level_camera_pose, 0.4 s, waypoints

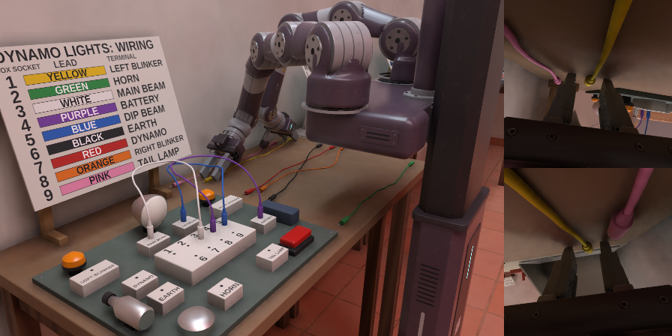R 140 448 1581, 44 58 69, -84 -1 54, 32. L -116 449 1189, -45 56 -69, 84 0 -54, 32. Base. Camera 468, 0 34 94, 100 0 0
R535612645544558569416499554032 L471612547455556431584500446032 B500500500

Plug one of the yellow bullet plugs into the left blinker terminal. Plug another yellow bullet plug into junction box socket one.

R535612645544558569416499554000 L471612547455557431584500446000
